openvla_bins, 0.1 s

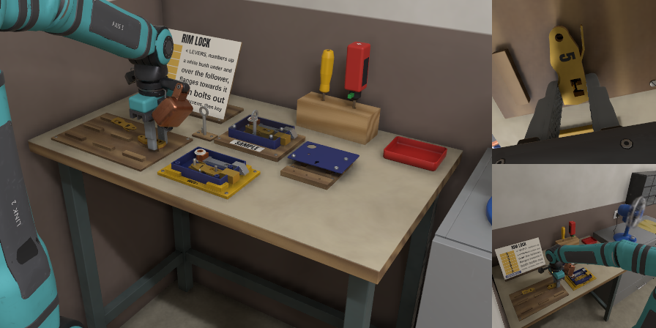R -202 -51 1277, 0 88 48, 55 -40 73, 26. Camera 582, 0 -88 -47

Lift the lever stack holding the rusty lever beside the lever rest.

128 128 128 128 128 128 83
